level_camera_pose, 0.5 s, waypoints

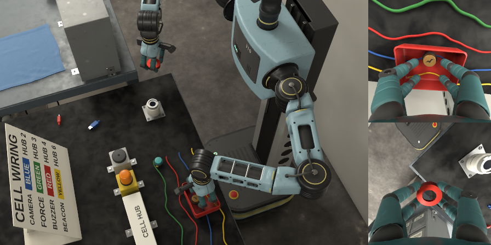R -140 1312 1074, 0 100 0, -35 0 -94, 29, tips 18 -23 130, 19 22 130, -19 23 130, -19 -24 131. L 27 1386 584, 0 100 0, -46 0 89, 41, tips 19 28 131, 19 -29 131, -19 -27 131, -19 28 131. Base. Camera 2344, -2 85 53, 100 2 0
R465828518500600500465500406029t500500500i500500500m500500500r500500500 L507846396500600500454500589041t500500500i500500500m500500500r500500500 B500500500

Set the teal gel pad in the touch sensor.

R465828518500600500465500406014t499510497i501481493m501480493r501521493 L494834406500600500526500597040
